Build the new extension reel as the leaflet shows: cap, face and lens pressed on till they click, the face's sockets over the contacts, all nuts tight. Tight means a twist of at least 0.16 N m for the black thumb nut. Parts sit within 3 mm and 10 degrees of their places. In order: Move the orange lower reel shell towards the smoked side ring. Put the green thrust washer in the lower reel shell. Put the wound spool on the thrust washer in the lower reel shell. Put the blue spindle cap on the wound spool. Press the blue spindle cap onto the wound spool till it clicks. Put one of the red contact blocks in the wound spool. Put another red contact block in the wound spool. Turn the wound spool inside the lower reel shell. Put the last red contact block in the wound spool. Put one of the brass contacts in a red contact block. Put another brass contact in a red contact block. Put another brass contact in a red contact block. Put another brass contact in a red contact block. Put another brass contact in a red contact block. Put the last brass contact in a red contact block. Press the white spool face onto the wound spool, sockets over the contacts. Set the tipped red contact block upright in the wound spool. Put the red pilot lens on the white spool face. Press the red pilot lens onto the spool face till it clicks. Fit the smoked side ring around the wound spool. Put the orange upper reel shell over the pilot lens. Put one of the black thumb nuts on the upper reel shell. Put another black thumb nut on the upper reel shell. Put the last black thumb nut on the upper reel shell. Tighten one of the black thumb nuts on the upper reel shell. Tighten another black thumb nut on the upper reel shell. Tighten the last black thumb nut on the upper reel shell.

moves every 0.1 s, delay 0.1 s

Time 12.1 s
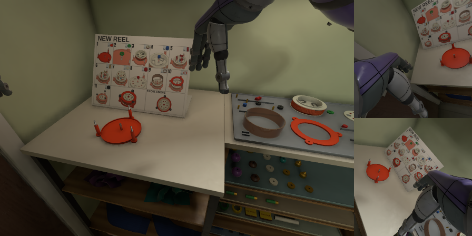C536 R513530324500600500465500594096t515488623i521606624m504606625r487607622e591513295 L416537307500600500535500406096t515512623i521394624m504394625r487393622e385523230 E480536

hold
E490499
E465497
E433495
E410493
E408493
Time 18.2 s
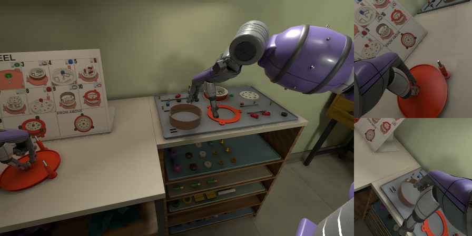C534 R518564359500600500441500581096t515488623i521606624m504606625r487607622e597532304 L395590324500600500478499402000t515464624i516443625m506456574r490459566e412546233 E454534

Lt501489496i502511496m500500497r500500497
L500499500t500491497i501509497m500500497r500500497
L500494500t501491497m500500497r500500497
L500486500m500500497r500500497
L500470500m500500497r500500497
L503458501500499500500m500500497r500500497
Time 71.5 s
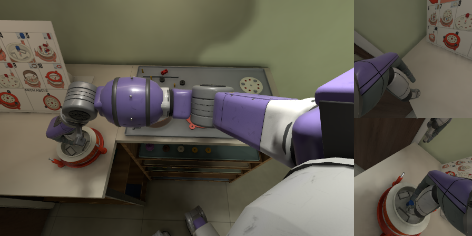C560 R419620296497600500400497497004t515533624i516559625m506544570r490541562e519577302 L366598281500600500596500473009t515471624i515436625m507457574r490460566e382536200 E471560

Rt501506499i501495499m500500499r500500499
Rt500499500i500501500m500500502r500499502
Rt500499500m500500502
Rt500498500i500502500
Rt500498500i500502500
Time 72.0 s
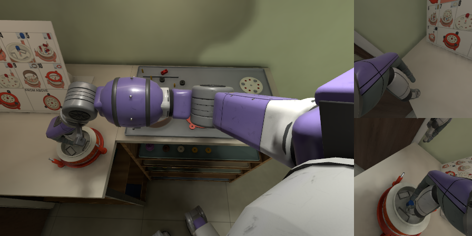C560 R419620296497600500400497497006t515531625i516561625m507544570r490540562e519577302 L366598281500600500596500473009t515471624i515436625m507457574r490460566e382536200 E471560

Rt500497500i500503500
Rt500497500i499504500m500500501
Rm500500502r500500501
Rt500497500
Ri500501500r500500501
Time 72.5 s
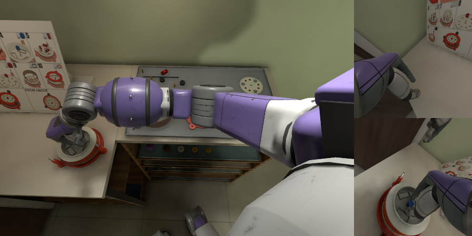C560 R419620296497600500400497497011t515529624i515565625m507544572r490540563e519577302 L366598281500600500596500473009t515471624i515436625m507457574r490460566e382536200 E471560

R500497500500500499500t500497500
R500491500500500498500
R504489501500500497500
R510492502t500501500m500500501r500500501
R514499502t500501500r500500502
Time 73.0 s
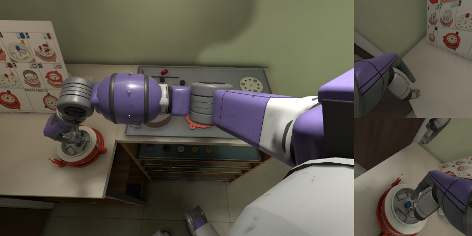C560 R421617297500600500400500497014t515526624i516565625m507544572r490540564e519576303 L366598281500600500596500473009t515471624i515436625m507457574r490460566e382536200 E471560

R512503502m500500502
R507503501
Ri500501500
hold
hold
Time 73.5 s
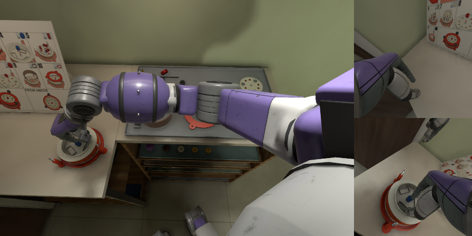C560 R424618297499600500400499497012t515528624i515566625m507544574r490540565e522577304 L366598281500600500596500473009t515471624i515436625m507457574r490460566e382536200 E471560

R501503500i499500500
R501506500
R501509500
R501511501t500498500
R501512501
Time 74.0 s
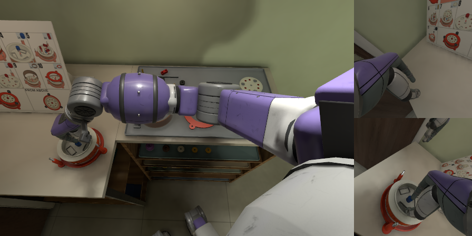C560 R423618297498600500400498497012t515528624i515566625m507544574r490540565e522577304 L366598281500600500596500473009t515471624i515436625m507457574r490460566e382536200 E471560

R502514501t500499500
R503515501
Rt500501500
Ri499504501
Ri499504502
Ri499505502
R504511501t500493500i499513502r500500501
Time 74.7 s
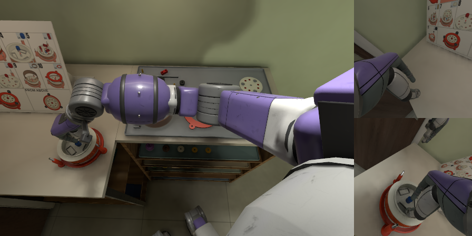C560 R423618297496600500400496497012t515527624i515564624m507544574r490540565e522577303 L366598281500600500596500473009t515471624i515436625m507457574r490460566e382536200 E471560

R504505501i499515502
R503500501i500516501
R501495500t499491501i499516501
R501490500t499490501i499509500
R500484500i500496500
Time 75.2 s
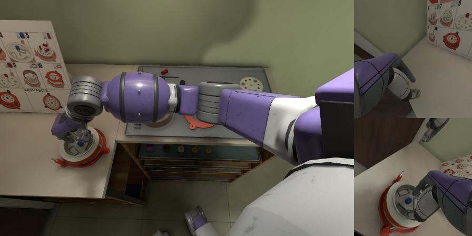C560 R424616297500600500400500497028t515519624i514581626m507544574r490540566e522576304 L366598281500600500596500473009t515471624i515436625m507457574r490460566e382536200 E471560

R507480504501501500500t501500500i500493500
R520476511502502500500t501502500i501493500
R537479519503503499500
R548487525504504499500
R553495527505504499500t500501500
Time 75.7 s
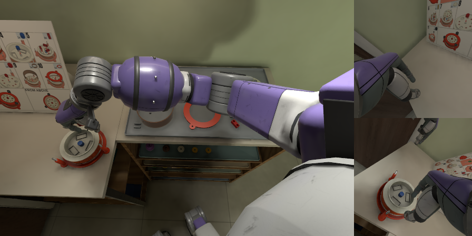C560 R437606304500600504400500501024t515520624i515573626m507544574r490540566e534574309 L366598281500600500596500473009t515471624i515436625m507457574r490460566e382536200 E471560

R555498528505505499500
R555497528505505500500e556489506
R555497529505505500500e556485503
R555497529505505499500
R555497529505505499500
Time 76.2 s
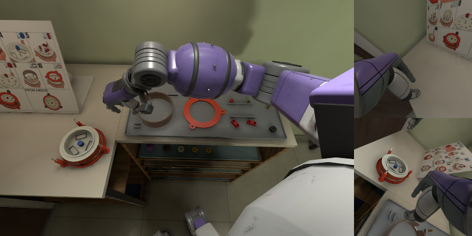C560 R465605319501599514401499510024t515520624i515573626m507544574r490540566e563568311 L366598281500600500596500473009t515471624i515436625m507457574r490460566e382536200 E471560

R554498527505504499500
R555497528505505499500
R555498527506505499500
R555498526506505500500
R558500518506505499500
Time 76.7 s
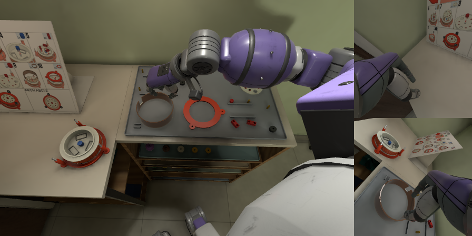C560 R493603334503597524402498518024t515520624i515573626m507544574r490540566e589555305 L366598281500600500596500473009t515471624i515436625m507457574r490460566e382536200 E471560

R560504506506505499500
R560507494506504498500
R561509488506504498500
R558509485506504498500
R559510483506504498500
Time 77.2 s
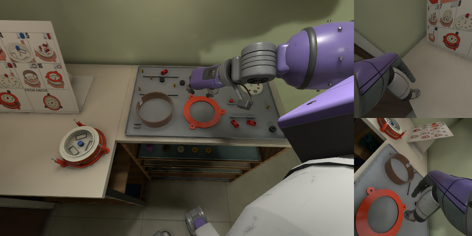C560 R524606332507594534403498526024t515520624i515573626m507544574r490540566e608527293 L366598281500600500596500473009t515471624i515436625m507457574r490460566e382536200 E471560

R559510483506504498500e511451478
R559510483506504499500
R560509484507505499500
R561510483506505498500
R556512485506504498500
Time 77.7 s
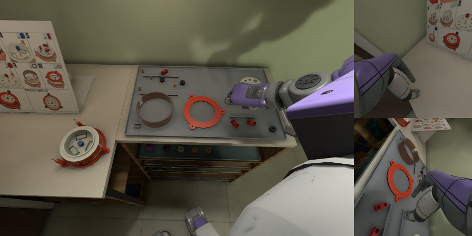C560 R555611324513589544406497533024t515520624i515573626m507544574r490540566e614509279 L366598281500600500596500473009t515471624i515436625m507457574r490460566e382536200 E471560

R546517487504503498500
R531516490503502499500
R515509495
hold
R500500500
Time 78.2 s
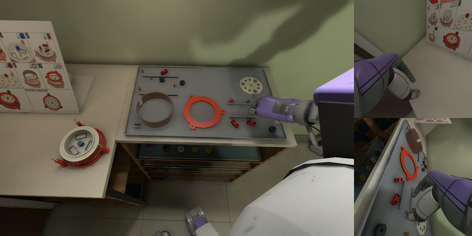C560 R568616321515587548407497536024t515520624i515573626m507544574r490540566e617510272 L366598281500600500596500473009t515471624i515436625m507457574r490460566e382536200 E471560

hold
R497505497500498500500
R492513492500495500500
R491518491500495500500
R494518494500497499500
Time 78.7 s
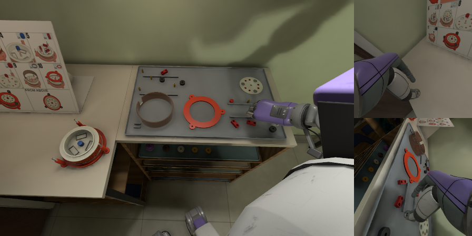C560 R566620318513587548405497531024t515520624i515573626m507544574r490540566e617513275 L366598281500600500596500473009t515471624i515436625m507457574r490460566e382536200 E471560

R497515497
R499514499500499500500
R500510500
hold
hold
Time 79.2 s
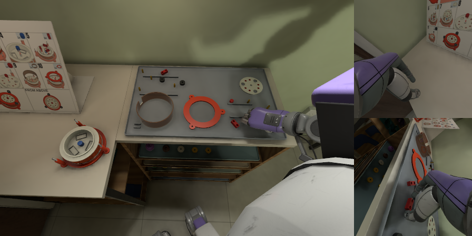C560 R565626317512587549404497529024t515520624i515573626m507544574r490540566e615518279 L366598281500600500596500473009t515471624i515436625m507457574r490460566e382536200 E471560

R500500500
hold
hold
hold
R501500500
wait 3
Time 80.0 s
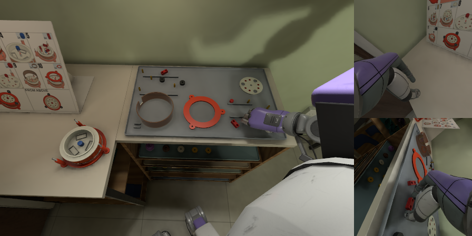C560 R565626317512587549405497530024t515520624i515573626m507544574r490540566e616518279 L366598281500600500596500473009t515471624i515436625m507457574r490460566e382536200 E471560

Rt500505500i500494500
hold
Rt500505500i500495500
Rt500501499i500497499
Rt500505499i500493498m500499499r500500498
Rt500508498i501491497m500500497r500500497
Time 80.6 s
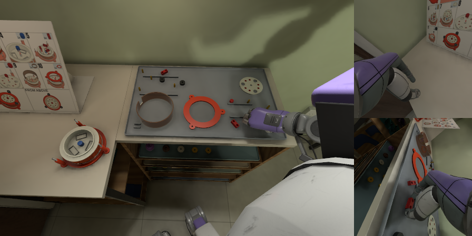C560 R565626317512587549405497530016t515525624i515567625m507544574r490540566e616518279 L366598281500600500596500473009t515471624i515436625m507457574r490460566e382536200 E471560

R500497500i501492498m500500497
R500490500m500500497r500500497
R496477502t501508499m500500497r500500497
R489462504m500500497
R476461510500497500500m500500497r500501497
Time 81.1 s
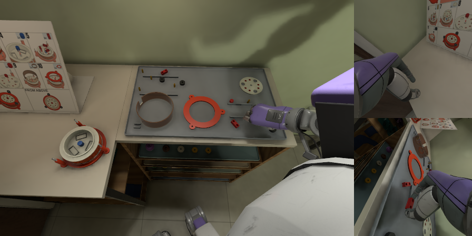C560 R563617318512587549405497530015t515525624i515566625m507544569r490540561e616512274 L366598281500600500596500473009t515471624i515436625m507457574r490460566e382536200 E471560

R458474516500492500500
R445488521500489500500m500500497r500501497
R439493523500488500500
R441492523500489500500m500500497r500501498
R441491523500489501500
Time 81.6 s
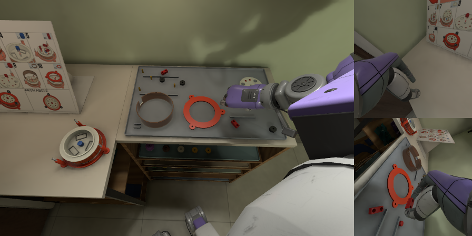C560 R537609328504587550401498513015t515525624i515566625m507544565r490542557e612516287 L366598281500600500596500473009t515471624i515436625m507457574r490460566e382536200 E471560

R441491523500490501500
R440492524500490500500m500501499r500501499
R440492522500490500500
R438491519501489501500e468553525
R438493509501489500500
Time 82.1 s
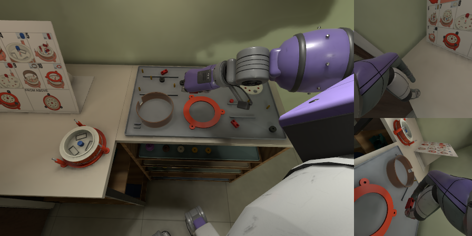C560 R506605339495587549400497495015t515525624i515566625m507545563r490543556e601543299 L366598281500600500596500473009t515471624i515436625m507457574r490460566e382536200 E471560

R438497495500491500500
R439501482500493500500
R440502474501494501500
R442502472500495500500
R442502471500495500500
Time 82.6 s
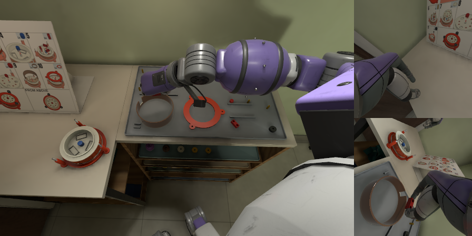C560 R475605331489587548402497483015t515525624i515566625m507545563r490543556e578563308 L366598281500600500596500473009t515471624i515436625m507457574r490460566e382536200 E471560

R441502471500495500500
R441503470500494501500
R441502470500495501500
R441502470500495500500
R441502470500495500500e440509496
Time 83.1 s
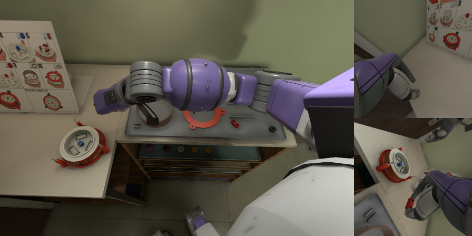C560 R445606316485587547404497474015t515525624i515566625m507545563r490543556e548576308 L366598281500600500596500473009t515471624i515436625m507457574r490460566e382536200 E471560

R441502472501494501500
R445504473501494501500
R450507475500495500500
R462508480500497500500
R481505490500498501500
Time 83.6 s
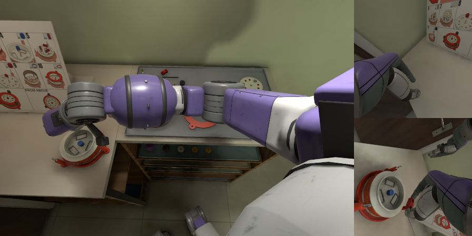C560 R418609303481587546406498466015t515525624i515566625m507545563r490543556e522577303 L366598281500600500596500473009t515471624i515436625m507457574r490460566e382536200 E471560

hold
hold
hold
R503504500500501500500
R506509500
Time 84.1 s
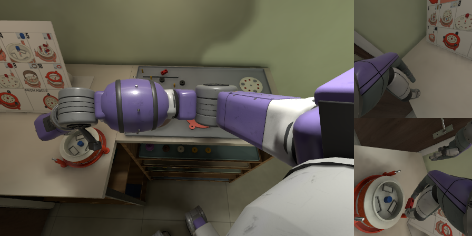C560 R417610302480587546406497465015t515525624i515566625m507545563r490543556e521578302 L366598281500600500596500473009t515471624i515436625m507457574r490460566e382536200 E471560

R506515500t500509498i500494499
R503518501
R501521500
R500520500t501507498i502492498
R499514500
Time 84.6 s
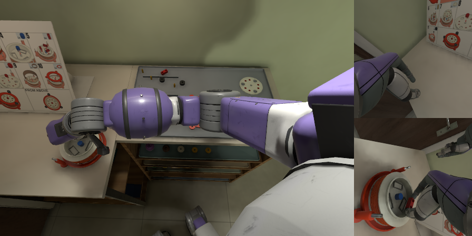C560 R419619302481587546406497466015t515526624i515567625m507545563r490543556e524581300 L366598281500600500596500473009t515471624i515436625m507457574r490460566e382536200 E471560

R500509500
R500505500
hold
hold
hold
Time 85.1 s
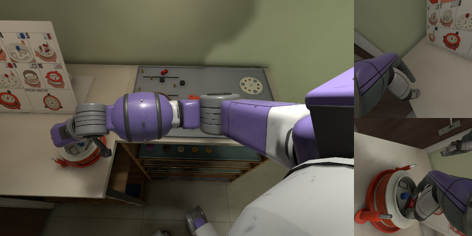C560 R419621302480587546406497466015t515526624i516566625m507545563r490543556e524582299 L366598281500600500596500473009t515471624i515436625m507457574r490460566e382536200 E471560

Rt500504499i500496499
Rt500501500i500499500
Rt500499500i500501500
R500500500t500498500i500502500
Rt500497500i500502500
Ri500502500
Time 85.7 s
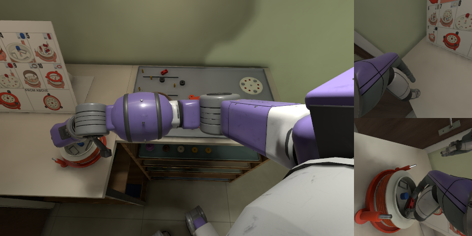C560 R419621302481587546406497466017t516525624i515569625m507545563r490543556e524582299 L366598281500600500596500473009t515471624i515436625m507457574r490460566e382536200 E471560

Rt500497500
hold
Rt499497500
hold
Rt499497500
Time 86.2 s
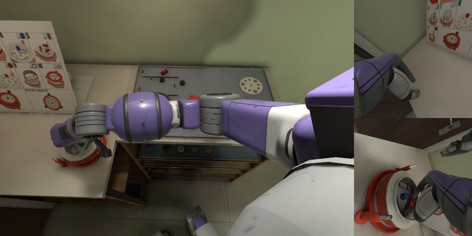C560 R419621302480587546406497466020t516523624i516570625m507545563r490543556e524582299 L366598281500600500596500473009t515471624i515436625m507457574r490460566e382536200 E471560

hold
Ri501501500
Rt499497501
R500495500
R500486500i500502500
R501473504499502500500t499499500
